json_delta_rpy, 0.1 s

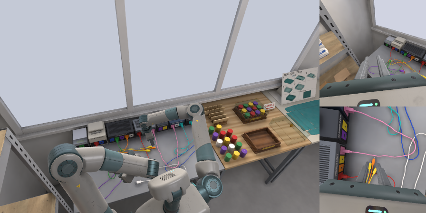R 611 -194 81, -4 -21 -98, -98 21 0, 30. L 366 154 403, 64 51 -57, 62 -79 0, 30. Base. Camera -183 212 1348, 61 -35 -71, -47 -88 3

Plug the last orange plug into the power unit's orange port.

{"right": {"position": {"x": -0.2, "y": 0.1, "z": -0.4}, "rotation": {"roll": 0.0, "pitch": -0.3, "yaw": -0.2}}}
